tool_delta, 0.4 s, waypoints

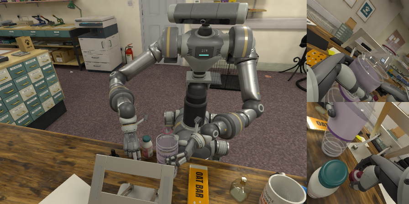R -95 590 513, 0 100 -1, 21 -1 -98, 30, tips 13 18 104, 20 60 105, 5 61 105, -8 34 53, -18 33 48. L 34 516 469, -99 13 5, 5 0 100, 81, tips 13 13 102, 17 -84 106, 3 -79 105, -10 -80 102, -23 -81 89. Camera 650, -2 53 85, 100 4 0

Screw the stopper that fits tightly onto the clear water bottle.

R510507401501500497485t501512498i499493499m500494498r500500498l500500498 L499500500500500500483t500486503i500503501m500503500r500503500l500501500
